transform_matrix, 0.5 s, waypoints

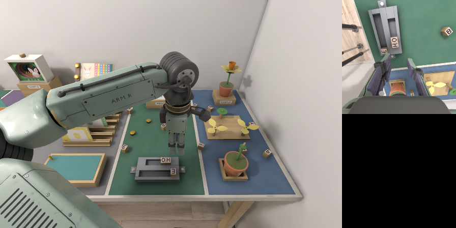R 560 31 110, 0 -2 -100, 100 0 0, 40. Base. Camera 239 11 513, 75 10 -66, 13 -99 0
matrix: 0.002 1.000 0.005 0.560 1.000 -0.002 -0.020 0.031 -0.020 0.005 -1.000 0.110; gripper: 0.040
base: 0.000 0.000 0.000

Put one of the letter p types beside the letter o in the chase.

matrix: 0.363 0.932 0.007 0.614 0.930 -0.361 -0.073 -0.098 -0.066 0.033 -0.997 0.118
